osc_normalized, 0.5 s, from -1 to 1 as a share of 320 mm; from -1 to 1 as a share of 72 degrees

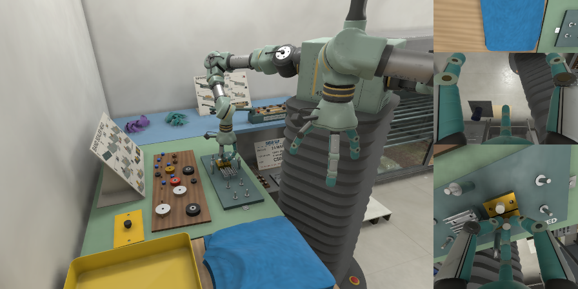R 207 -408 63, -1 -3 -100, -99 -17 1, 13, tips 0 -13 147, 14 8 147, -12 7 147. L 436 122 360, 0 0 -100, 0 -100 0, 142, tips 0 82 147, 71 -41 147, -71 -41 147. Base. Camera 971 299 674, -63 -63 -46, -69 72 -4

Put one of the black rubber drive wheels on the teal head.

[0.197, -0.147, 0.089, 0.006, -0.005, -0.191, 0.13, 0.000, -0.089, 0.000, 0.073, 0.044, 0.000, -0.076, 0.043, 0.000, -0.001, 0.000, 0.000, 0.000, 0.000, 0.000, -1.00, 0.000, 0.000, 0.000, 0.000, 0.000, 0.000, 0.000, 0.000, 0.000, 0.000, 0.000, 0.000]
